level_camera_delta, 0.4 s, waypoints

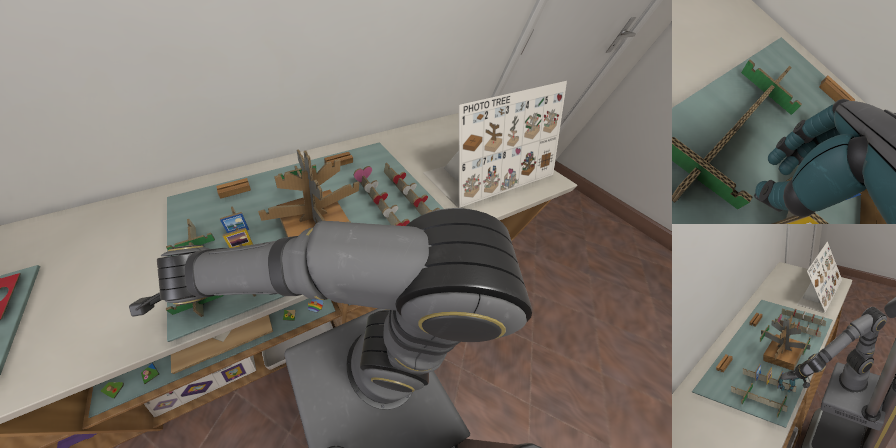R -271 472 235, -14 99 -5, -39 -1 92, 17, tips 13 25 105, 17 54 106, 4 54 105. Base. Head -23 51. Camera 576, 0 78 63, 100 0 0

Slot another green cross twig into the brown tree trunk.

R474533484496499505500t500500499i500500500m500500500 B500500500 E501500
